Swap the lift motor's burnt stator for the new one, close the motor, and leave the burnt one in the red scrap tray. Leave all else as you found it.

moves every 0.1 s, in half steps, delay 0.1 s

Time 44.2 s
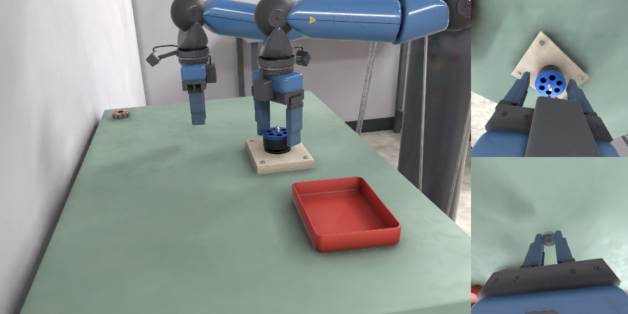C524 R475589484500600500497500600025e546536519 L517587453500600500437501578076e596526456

R502530500
R500522500
R500514500
R500506500
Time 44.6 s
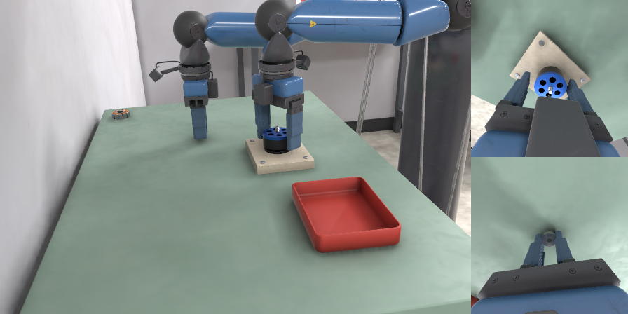C524 R475595484500600500497500600025e547536520 L517588453500600500437500578076e596526456

hold
R500502500500500500512 L502500500500500500460
L502500500500500500460
L500500500500500500460
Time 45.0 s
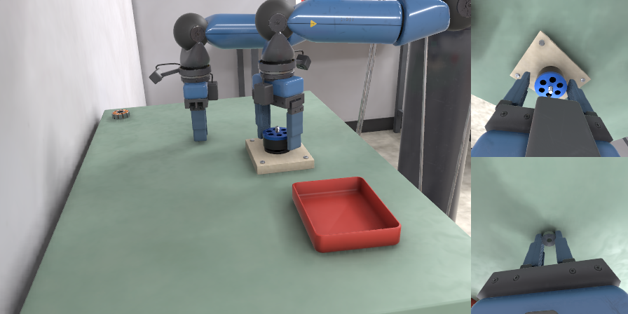C524 R475595484500600500497500600025e546536520 L517588453500600500437500578076e597526456

hold
hold
L500498500500500500460
L502498496500500500490
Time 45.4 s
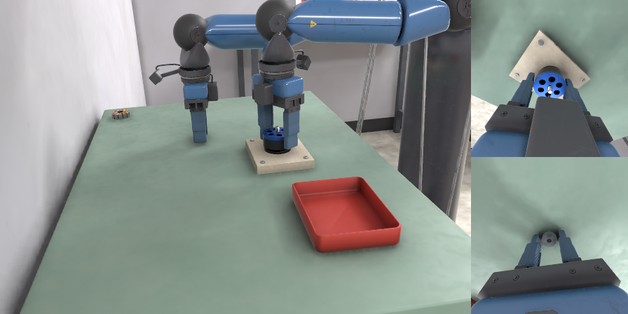C524 R475596484500600500497500600037e546536520 L517588454500600500437500578057e597526456

L502498496500500500490
R502498498 L502498496500500500490
hold
hold
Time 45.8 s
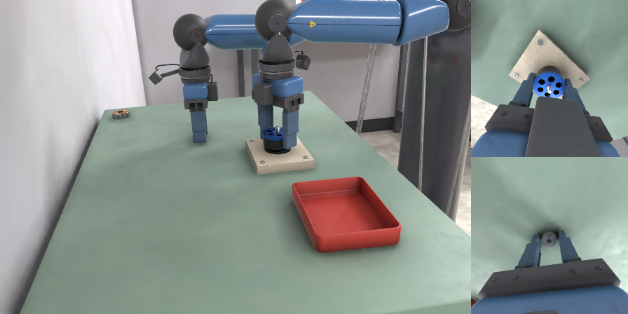C524 R475596484500600500497500600037e547536520 L517588454500600500438500578057e597526456

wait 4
R502498498
hold
hold
hold
R502480498 L502482496
R500462500500502500539 L502464496
R498446504500506500500 L502450496
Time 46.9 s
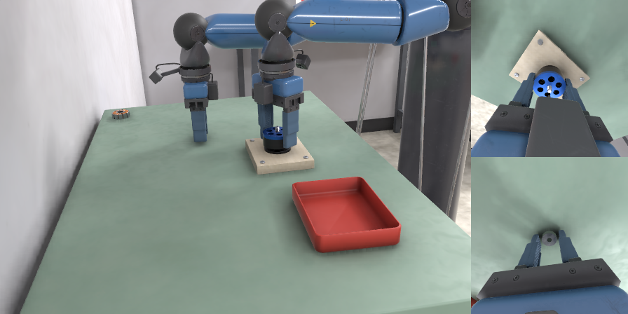C524 R475593484500600500497500600037e547536520 L517586454500600500438500578057e597526456

R491440507500512500500 L504446494
R483460515500522500500 L517452487
R474486522500532500500 L534464475
R470498524500534500500 L553482458
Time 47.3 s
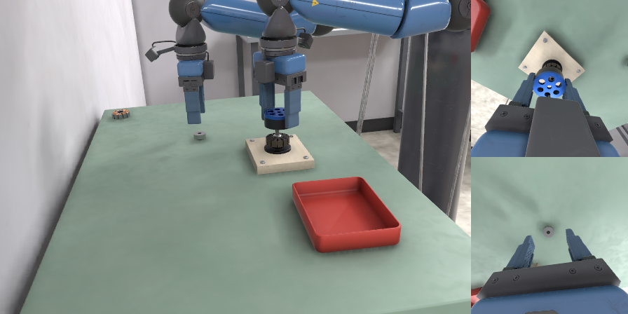C524 R472583486500600500510500599076e544536519 L519575451500600500437500578057e600528455

R470498526500534500500 L570498445500500500500
R472498524502536500500 L581506438
R474498524502536500500 L585506436
R472498524500534500500 L585506438
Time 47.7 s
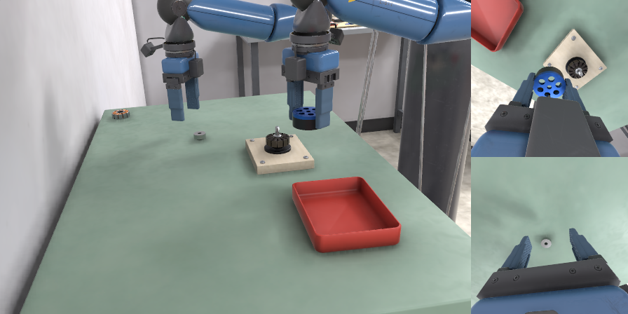C524 R465583492500600500536500593076e540535518 L535575439500600500437499578057e615533452

R470498524500534500500 L581508440
R470498524500536500500 L570514447
R472498526500536500500 L559524456
R472498526500534500500 L540538469
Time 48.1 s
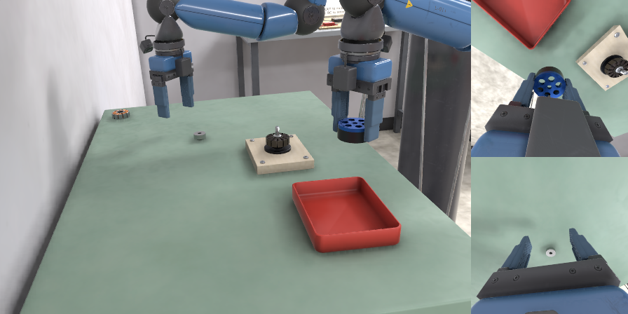C524 R460583496500600500557500582076e536535518 L550577428499600500437499578057e625535452

R472498524500534500500 L521548482
R472498522500532500500 L509552493
R474498522502530500500 L502552498
R479498518502526500500 L500540500
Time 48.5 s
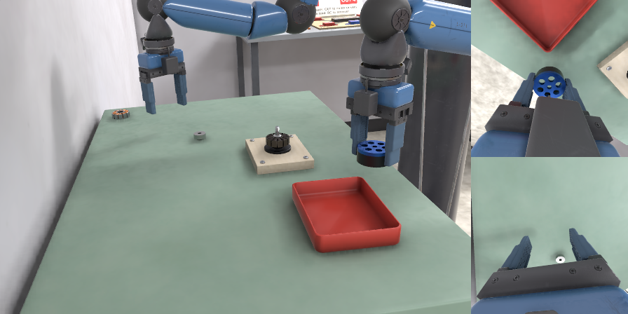C524 R453583502500600500578500562076e530533518 L556588424500600500437500578057e630536453

R485498515500520500500 L500528500
R489498509500514502500 L500520500
R492498505500510502500 L500514502
L500506500
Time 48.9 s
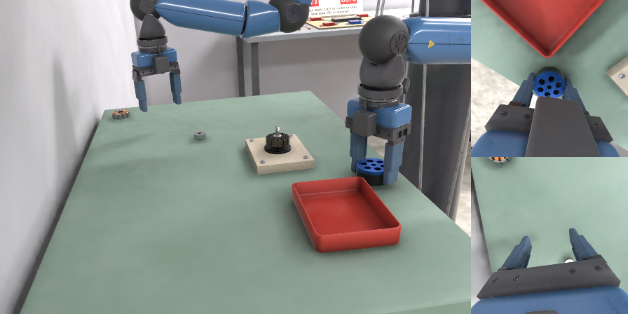C524 R450582505500600500586500551076e528533518 L556595424500600500437500578057e630536454

hold
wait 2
L500500500500500500519
hold
hold
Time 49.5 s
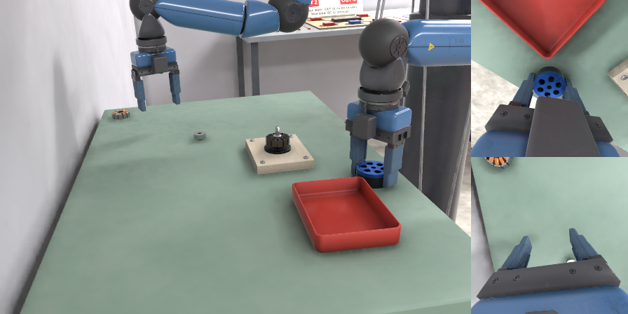C524 R449582505500600500587500550076e528533518 L556595424500600500437500578057e630536454

hold
hold
hold
R498500504500504500500 L500490500
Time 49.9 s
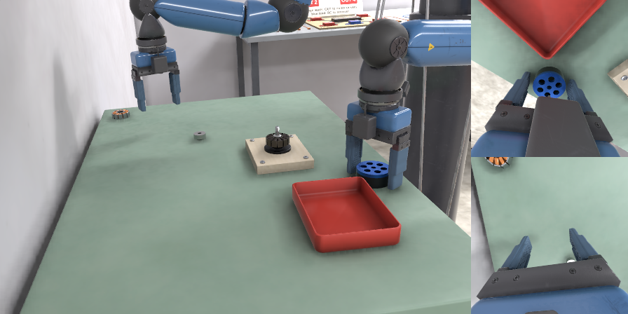C524 R449582505500600500587500550076e528533518 L556595424500600500437500578076e630536454

R493500508500510500500 L500472500
R487500511500518500500 L500450502
R481500515500526500500 L498430504
R476500520500532500500 L481426515500500500488
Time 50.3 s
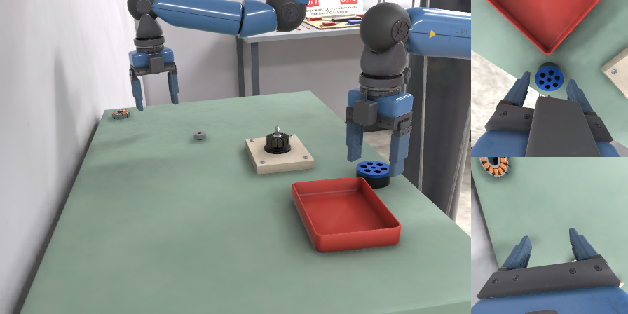C524 R447583507500600500593500538076e525532519 L556585424500600500437500578076e630536453

R474500522500536500500 L455440533
R474502522500536500500 L436460549
R472502522500536500500 L421480560
R472502522500536500500 L415490564
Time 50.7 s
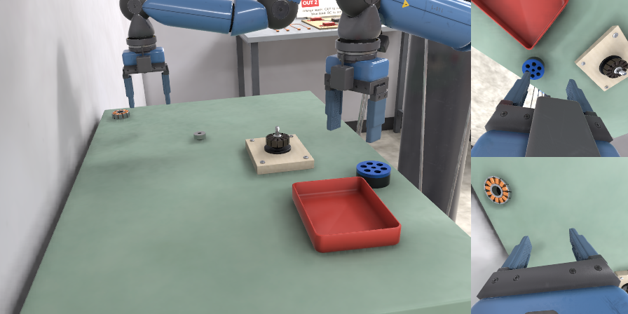C524 R441583512500600500599500511076e520530520 L543576434500600500437500578064e619534452

R472500522500536500500 L415492566
R474500522500536500500 L417494564
R476500522500538500500 L421494560
R476500522500536500500 L434500551
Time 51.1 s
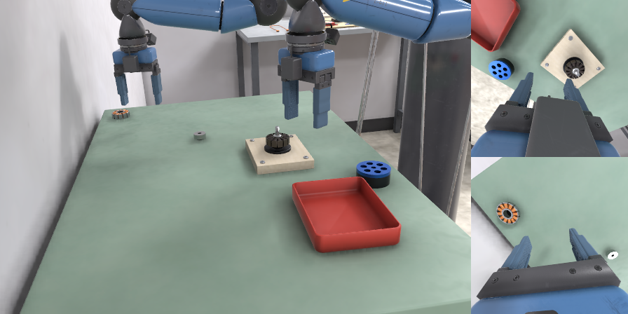C524 R435583517501600500599499483076e515528521 L524574448500600500437500578064e603529454

R474500522500536500500 L449512540
R474500522500536500500 L466528525
R474500522500536500500 L485542511
R474500522500536502500 L496544502
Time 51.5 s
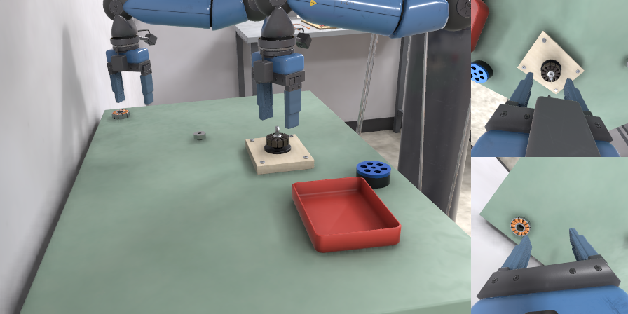C524 R429584522501600500590499457076e509525522 L516580454500600500437500578064e596526456

R474500522502536502500 L502538498
R474500522500536500500 L502528498
R472500522500536500500 L500522500
R474500522500536500500 L500514500
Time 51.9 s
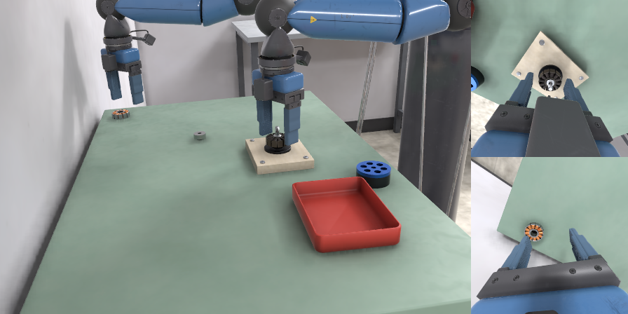C524 R423584526500600500575500433076e503521524 L517587453500600500437500578064e596526456

R476500520500534500500 L500506500
R479504518500530500500
R485512515500524500500
R489518509500514500500
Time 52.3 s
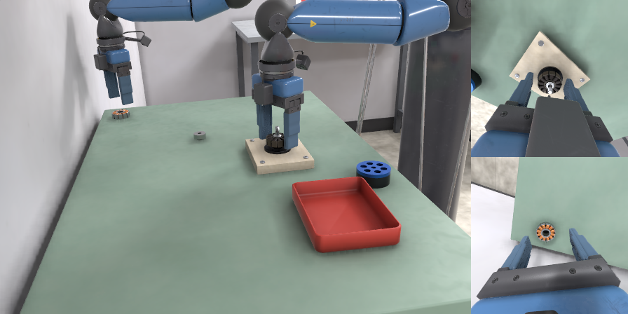C524 R418585530501600500557499418076e497517526 L516588453500600500437500578064e597526456

R496520504500506502500
R500516500
R502510498
hold
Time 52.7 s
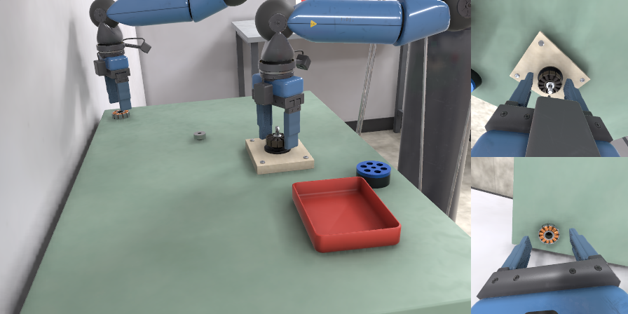C524 R418589531500600500555500417076e497517526 L516588453500600500437500578064e597526456

hold
L500500500500500500460
L500500500500500500460
L500498500500500500460
hold
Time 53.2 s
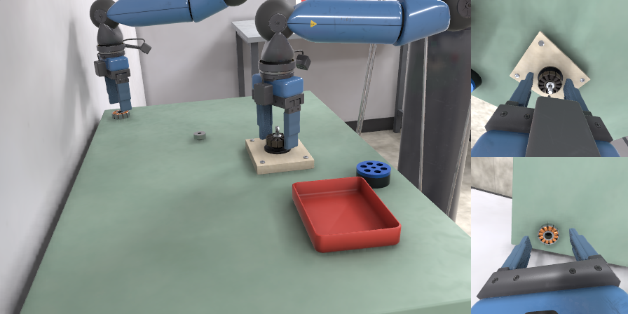C524 R418589531500600500555500417076e497517526 L516588454500600500437500578049e597526456

L500500500500500500460
L502500498500500500490
L502500498500500500490
R500498500 L502500498500500500490
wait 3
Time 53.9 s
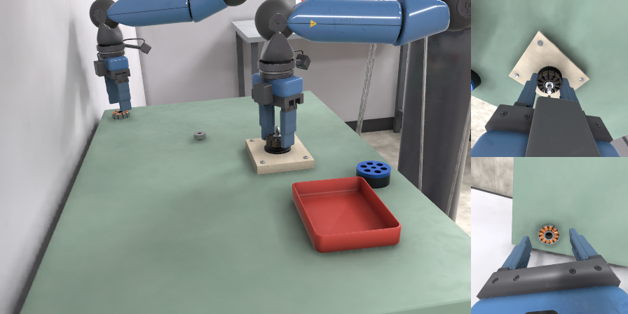C524 R418589531500600500555500417076e497517526 L516588454499600500437499578046e597526456

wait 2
L502484498
L502466498
L502452498
L502448494
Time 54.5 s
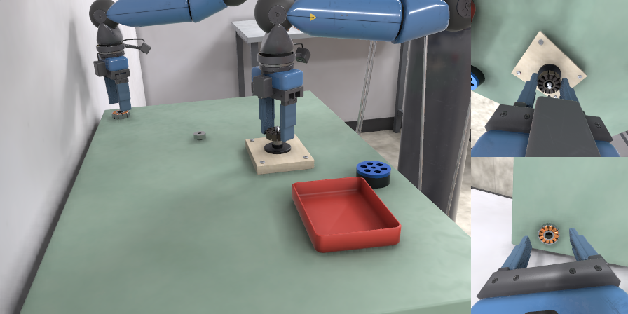C524 R418589531500600500555500417076e497517526 L516582454500600500437499578046e597526455

L507452483
L511462467
L519484441
L526502418
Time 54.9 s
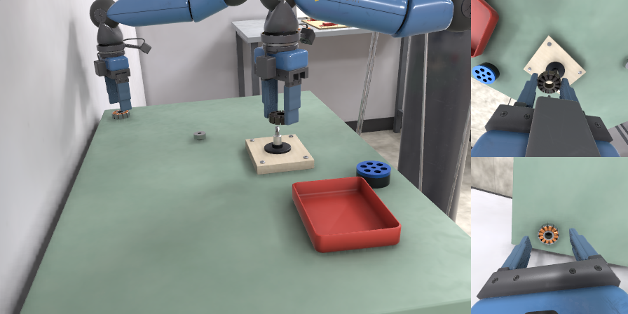C524 R418589531500600500555500417076e497517526 L519574446499600500437499578046e598527453

L529510406
L529510404
L531510404
L531510404
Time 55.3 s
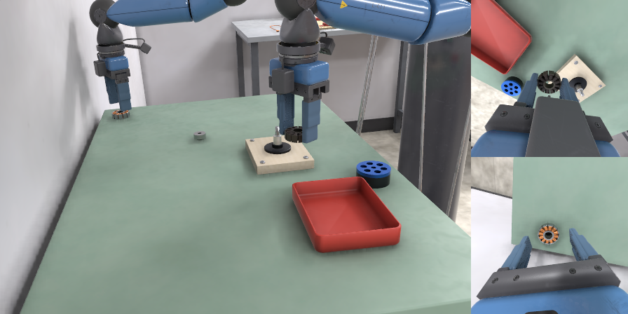C524 R418589531500600500555500417076e497517526 L526577425499600501437499578046e602528446

L531510406
L529510406
L527510412
L526510420
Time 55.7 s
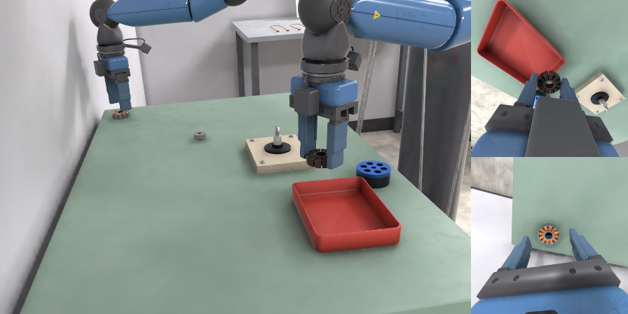C524 R418589531500600500555500417076e497517526 L532580404500600501437499578046e604528440

L521512433
L516516449
L510518471
L505516488
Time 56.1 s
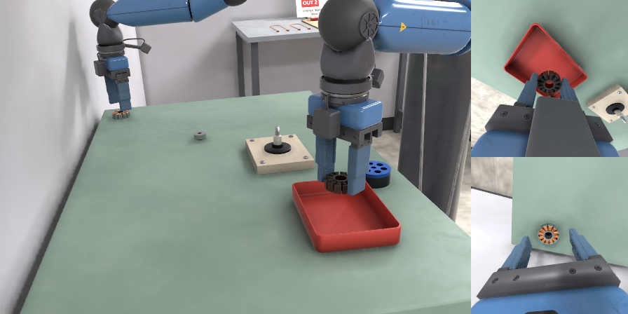C524 R418589531500600500555500417076e497517526 L536583393500600501437499578046e604527435

L502508496
hold
hold
R500504500500494500500 L500516500
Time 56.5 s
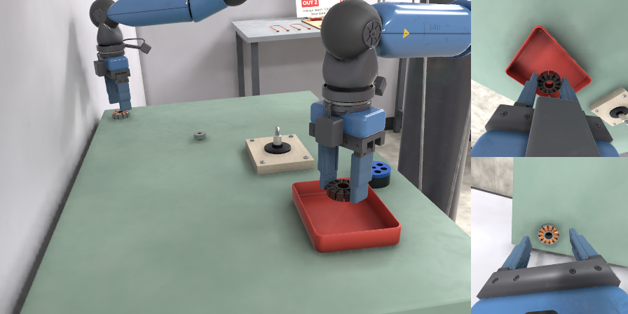C524 R418589531500600500555500417076e497517526 L536584392500600500437500578046e604527435

R500508502500488500500 L500534500
R498510502500486500500 L500538500
R498510502500484500488 L500532500
R498514502500484500500 L500524502
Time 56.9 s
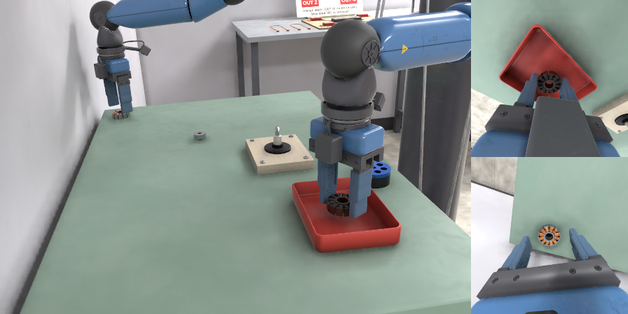C524 R418591531500600500562500422076e496516526 L536591392500600500437500578046e604527435

R498516502500486500500 L500516502
R500518500
R500518500 L500500500
hold
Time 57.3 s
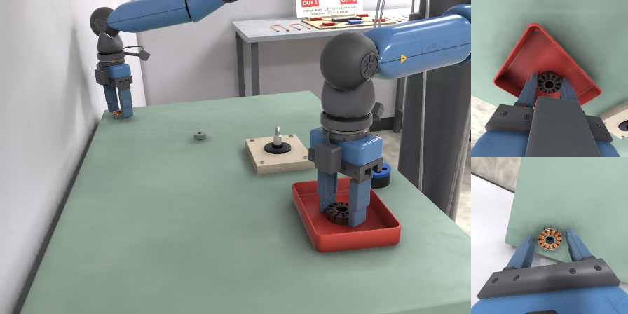C524 R417595531500600500568499427064e494515527 L536594393500600500437500578046e603526435

R500502500
hold
R502500500500500500460 L500500500500500500518
R502498500500500500460
R500498500500500500460
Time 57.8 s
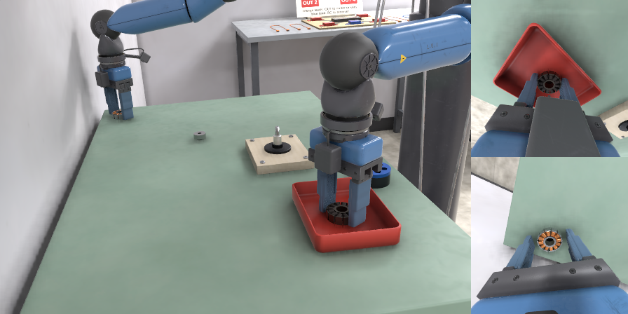C524 R417595531500600500568500427064e494515527 L536594393500600500437500578046e603526435

R500500500
R500500500500500500460
R500500500500500500490
R500500500500500500490
R500500500500500500490
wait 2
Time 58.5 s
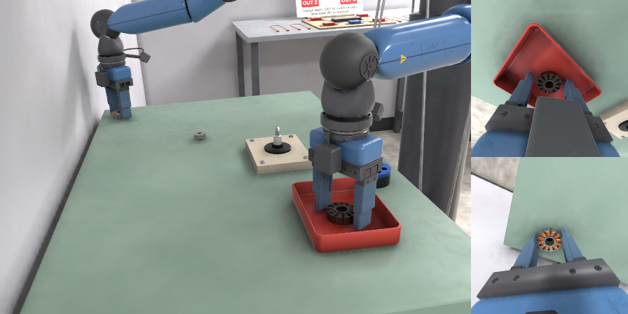C524 R417595531500600500568500427046e494515527 L536594393500600500437500578064e603526435

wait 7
R500502500
hold
hold
R500482500 L500484500
R500460500 L500466500500500500524
R506438494500496500500 L506448506
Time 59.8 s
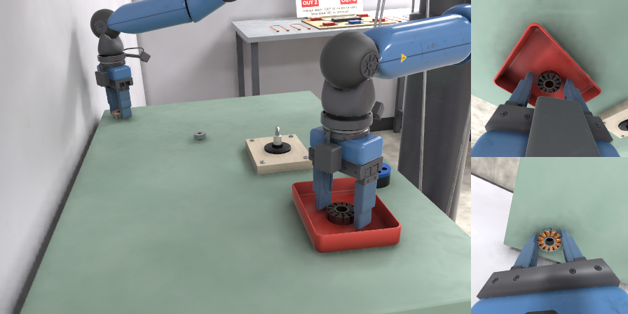C524 R417593531500600500568500427046e495516526 L536592393500600500437500578064e604527435

R521426486500492500500 L515440519
R547442463500480500500 L533452545
R572470445500470500500 L547474566
R585486436500464500500 L554490578
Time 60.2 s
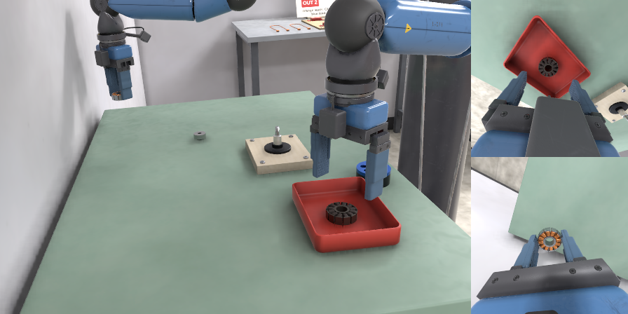C524 R424581526500600500576500435046e507524523 L540581399500600500437500578088e611531441

R587492432500462498500 L556498580
R585494432500462498500 L552502576
R585496432500464500500 L545506568
R585496432500464500500 L534514553
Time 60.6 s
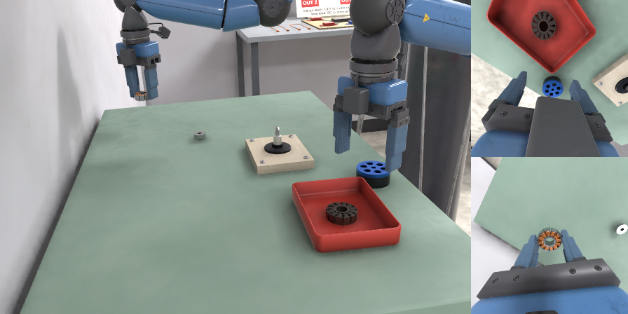C524 R441579513500600500590500455046e520530520 L551581414499600500437500578088e622534449

R585494432500462498500 L525522538
R585494432500462498500 L514524521
R585494432498464498500 L505520508
R583494432498464500500 L502512502
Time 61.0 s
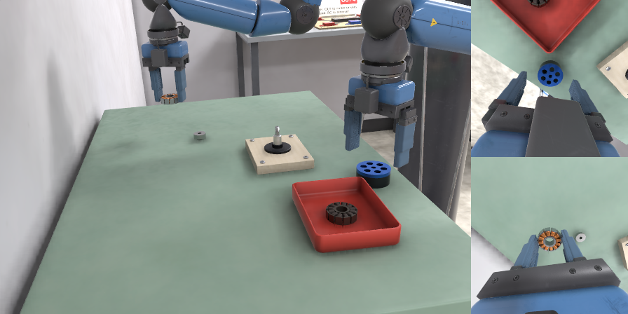C524 R460577498500600501598500482046e535534518 L556585423500600500437500578088e630536453

R583494432500462500500
R585494432500462498500
R585494432498462498500
R585494432498464500500
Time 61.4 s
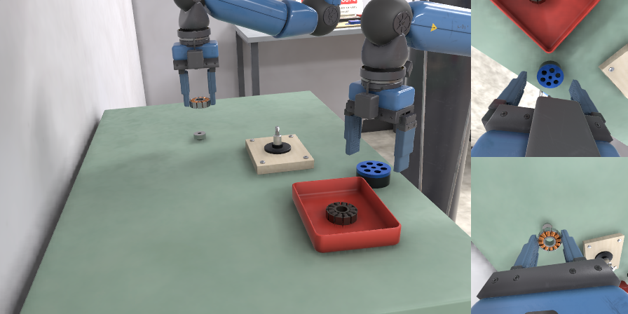C524 R481576482500600501599500514046e549536520 L556586423500600500437500578088e630536453

R586494430500464500500
R586494430500462498500
R583494432498462498500
R577494436498466498500
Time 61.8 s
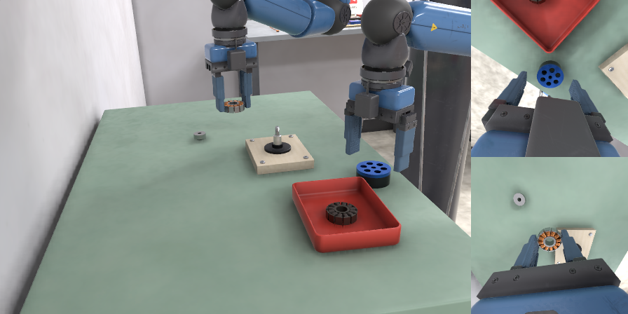C524 R500575467500600501591500541046e553536523 L556586423500600500437500578088e630536453

R571496441498470498500
R558502452498476500500
R543510465500482500500
R526520478500488498500
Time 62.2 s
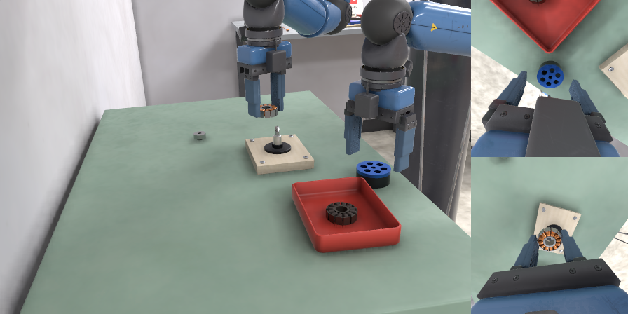C524 R514574456499600500581500559046e553536523 L556586423500600500437500578088e630536453

R511528489
R502532496498498500500
R500528500
R500520500
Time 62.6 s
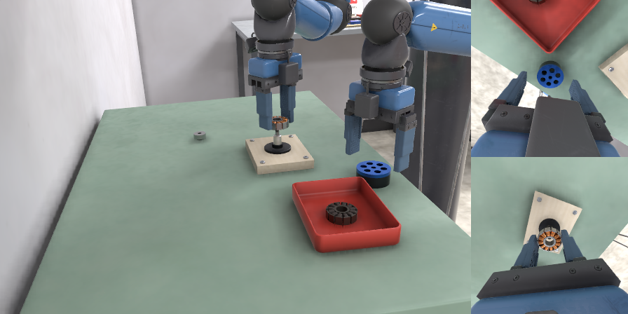C524 R516581454500600500578500562046e553536524 L556586423500600500437500578088e630536453

R500514500
R500512500
R500510500
hold
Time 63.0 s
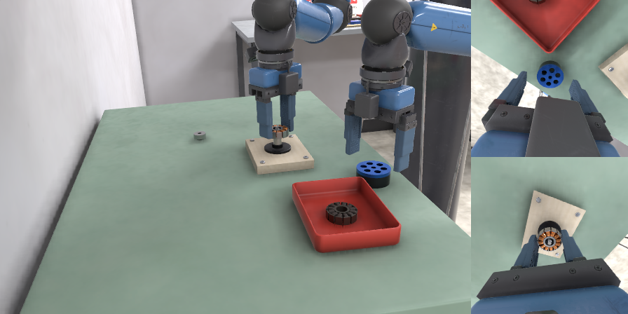C524 R516584454500600500578500562046e553536524 L556586423500600500437500578088e630536453

hold
hold
R500506500 L498512502500500500488
R500512500 L498526502
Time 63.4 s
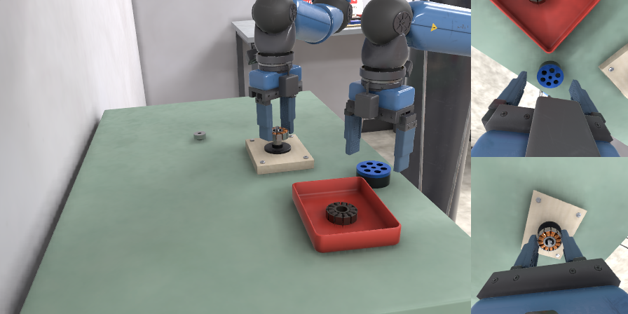C524 R516585454500600500578500562046e553536524 L556587423500600500437500578088e630536453

R500512500 L498532502
R500510500 L500530500
R500508500 L500524500
L502516500
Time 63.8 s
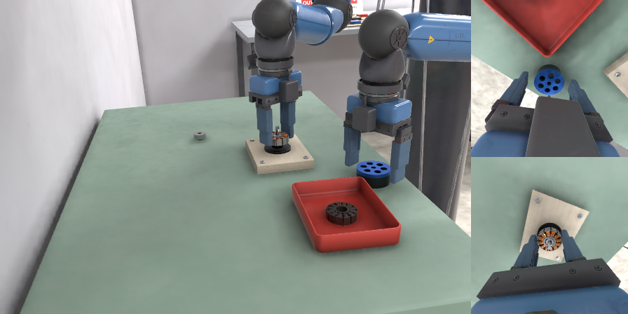C524 R516587454500600500578500562046e554536524 L556593423500600500437500578076e630536453

R500502500 L500508500
hold
hold
R500502500500500500518 L500498500500500500460
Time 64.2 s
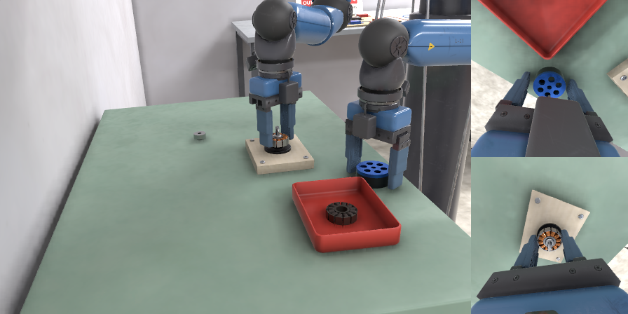C524 R516588454500600500578500562046e554536524 L556595423500600500437500578076e630536453

L500500500500500500460
L500500500500500500460
hold
hold
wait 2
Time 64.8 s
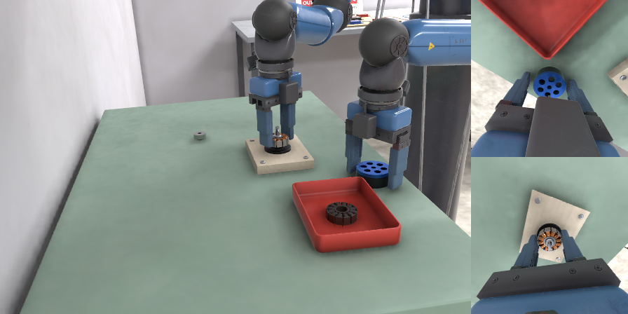C524 R516588454500600500578500562046e553536524 L556595423500600500437500578071e630536453

L500500500500500500460
L500500500500500500460
L500500500500500500490
L500500500500500500490
L500500500500500500490
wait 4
R500482502
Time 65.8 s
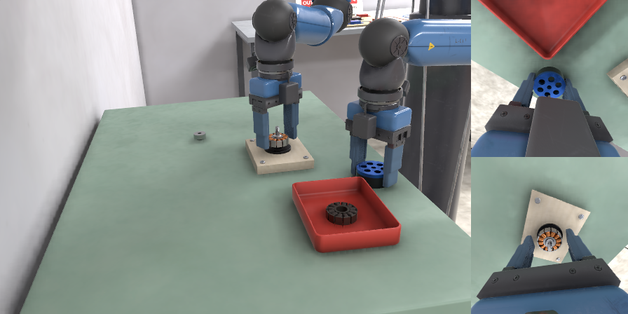C524 R516588454500600500578500562064e554536524 L556595423500600500437500578057e630536453

R500464502
R500452500
R498448500502498500485 L500496500
R489454509502492500500 L500482500
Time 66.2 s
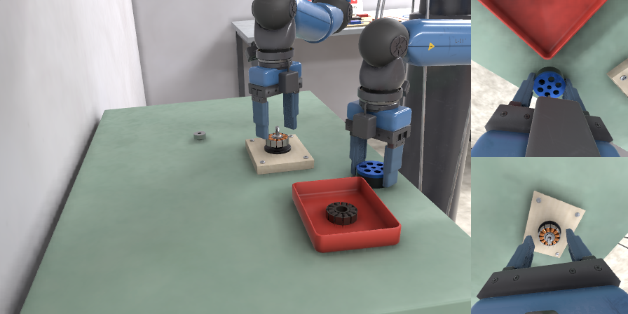C524 R516582454500600500578500562064e553536524 L556595423500600500437500578057e630536453

R477466518500484500500 L498460500
R462486527500476500500 L496438504
R451502536500468500500 L489424509
R445510542500464500500 L468432526
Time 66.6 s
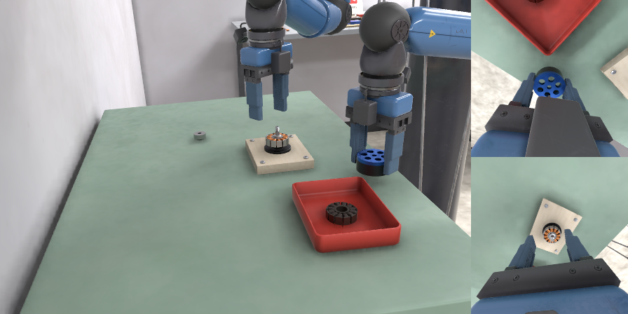C524 R510575459500600500568500573049e553536523 L555585424500600500437500578057e629536453

R445510542500464500500 L445450544
R443510540500464502500 L425472557
R443510540502464502500 L417486564
R445510540502464502500 L415492568
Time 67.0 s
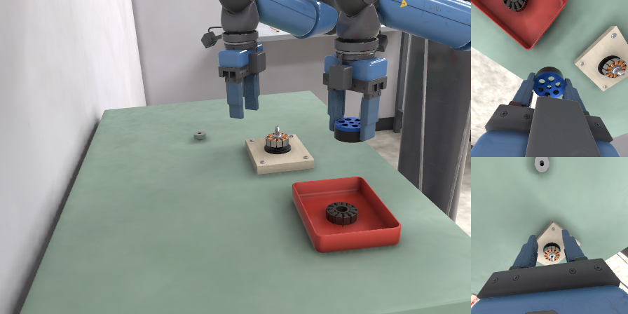C524 R497577468500600500546500589049e552536522 L542576434500600500437500578057e616533452

R445508540500464500500 L417492566
R445508542500464500500 L423492560
R445508540500464502500 L430494555
R449512538500464502500 L445500544
